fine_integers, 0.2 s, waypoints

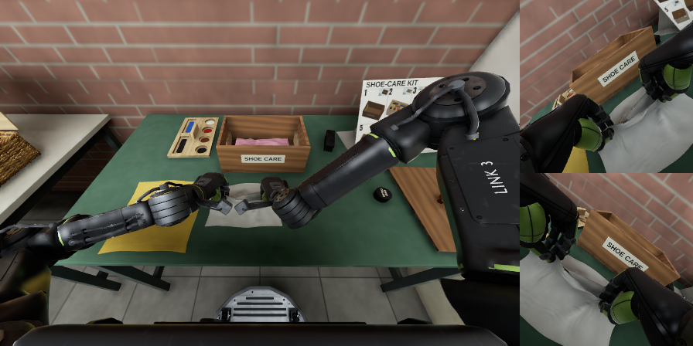R 409 -16 41, 15 12 -98, 98 11 16, 0, tips 16 41 122, 21 56 125, 4 56 125, -13 52 121, -27 55 109. L 409 116 61, 18 -16 -97, -97 16 -21, 0, tips 16 -41 123, 21 -55 125, 4 -54 125, -12 -50 121, -27 -52 109. Base. Head 0 49. Camera 100 1 528, 66 0 -75, 0 -100 0
40929,-1645,4083,20509,23171,2908,0,1619,4147,12248,2107,5607,12464,391,5610,12456,-1257,5241,12133,-2716,5471,10897,40911,11568,6131,-19781,23604,-3682,0,1572,-4072,12282,2103,-5517,12470,442,-5381,12451,-1218,-5039,12143,-2715,-5214,10940,0,0,0,10,8516

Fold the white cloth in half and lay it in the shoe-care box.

40903,-1749,4883,20509,23347,2913,60,1613,4321,12191,2097,5435,12407,390,5603,12458,-1258,5233,12134,-2704,5468,10898,40977,11539,6417,-20040,23647,-3633,0,1640,-5232,11846,2044,-4698,12156,380,-5115,12307,-1216,-5085,12134,-2703,-5212,10941,-5,-11,-2,14,8516
